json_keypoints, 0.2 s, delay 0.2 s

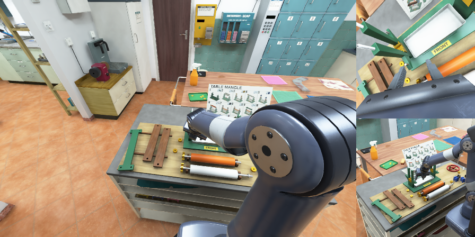R 498 141 140, 46 0 -89, -29 -94 -15, 56. Base. Camera 24 165 662, 75 10 -66, 14 -99 0
{"arm": {"points": [442.7, 141.7, 246.3, 509.0, 177.0, 145.4, 486.9, 105.5, 134.2]}, "base": [0.0, 0.0, 0.000]}

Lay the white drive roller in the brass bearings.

{"arm": {"points": [403.3, 91.2, 237.3, 459.9, 111.8, 126.8, 397.7, 70.8, 113.2]}, "base": [0.0, -0.1, 0.000]}
